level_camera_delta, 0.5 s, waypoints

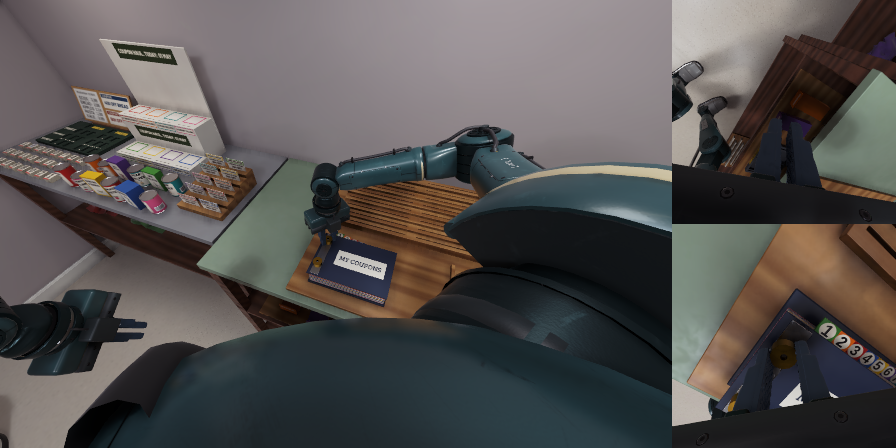R -22 528 406, 0 100 0, 87 0 49, 23. L -378 457 133, 9 96 27, 0 -27 96, 7. Base. Head -35 49. Camera 609, 0 75 66, 100 0 0

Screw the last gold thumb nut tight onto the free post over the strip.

R500499502501557500489 L500500500500500500501 B500500500
